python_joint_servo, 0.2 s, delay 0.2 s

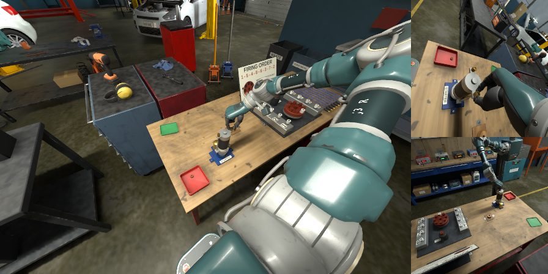R joints -12 113 -28 95 -14 43 83, 401 -442 1059, 0 1 -100, 59 81 1, 0, tips 14 35 124, 16 57 125, 7 45 63, -10 42 56, -22 41 51. Torso joints 832. Base. Head -38 50. Camera 112 -55 1549, 51 -39 -77, -62 -79 0
arm.servo_j([-0.205, 1.976, -0.486, 1.662, -0.246, 0.757, 1.445])
arm.gripper.move(0.000)
arm.move_thumb(0.014, 0.035, 0.124)
arm.move_index(0.016, 0.057, 0.125)
arm.move_middle(0.007, 0.045, 0.063)
arm.move_ring(-0.010, 0.042, 0.056)
arm.move_little(-0.022, 0.041, 0.051)
torso.move(0.832)
base.move(0.000, 0.000, 0.000)
head.move(-0.664, 0.874)

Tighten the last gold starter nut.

arm.servo_j([-0.136, 2.169, -0.684, 2.036, 0.131, -0.051, 1.873])
arm.move_thumb(0.019, 0.063, 0.112)
arm.move_index(0.022, 0.030, 0.112)
arm.move_ring(-0.010, 0.041, 0.057)
arm.move_little(-0.021, 0.041, 0.051)
head.move(-0.661, 0.873)
